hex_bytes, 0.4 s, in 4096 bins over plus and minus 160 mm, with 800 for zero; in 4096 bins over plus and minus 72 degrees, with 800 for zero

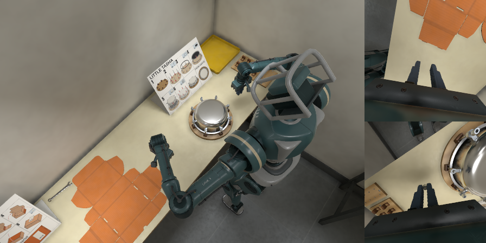R 263 1244 871, 1 100 0, -84 1 -54, 10. L -172 1216 454, -1 100 -1, -85 0 53, 26. Base. Camera 1381, -6 88 48, 100 6 0

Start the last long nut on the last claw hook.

842AE38008027FF27CFF2800800800800800800C2C800800800
